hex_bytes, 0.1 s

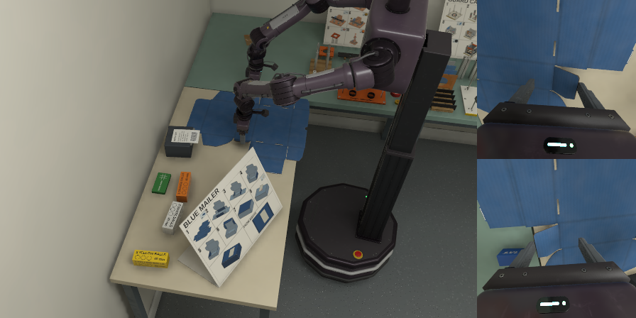R 75 1492 1708, -3 99 -13, -18 -13 -98, 88. L 26 1494 1435, 2 99 13, -17 13 -98, 87. Base. Camera 2382, 0 76 65, 100 0 0

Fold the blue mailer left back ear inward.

8017F57F97F47F680537D8008077F782D7FA7FC37D800800800
